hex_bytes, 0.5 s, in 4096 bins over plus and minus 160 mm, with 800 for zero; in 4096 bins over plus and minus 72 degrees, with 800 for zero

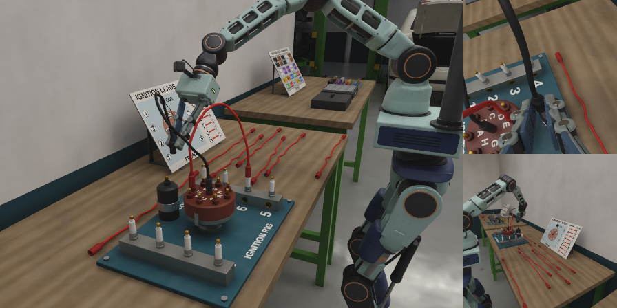R -138 293 861, -33 73 -59, -87 1 49, 15. Base. Camera 1328, 0 36 93, 100 0 0

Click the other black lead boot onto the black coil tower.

70E85EA277E582D823FFF800800800
